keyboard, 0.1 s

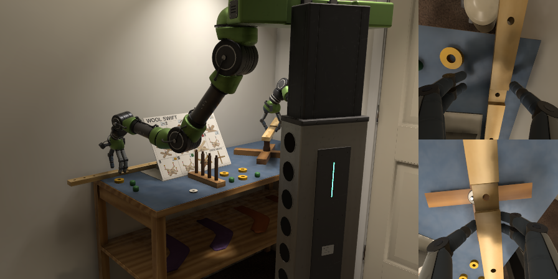R 334 385 2040, 3 100 7, 96 -1 -29, 33, tips 0 -25 144, 12 26 147, -12 26 146. L -418 506 1709, 0 100 0, -67 0 75, 74, tips 0 46 145, 12 -45 147, -12 -45 147. Base. Camera 1351, 0 21 98, 100 0 0

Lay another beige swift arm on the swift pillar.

R> a2 f1 w1 x15
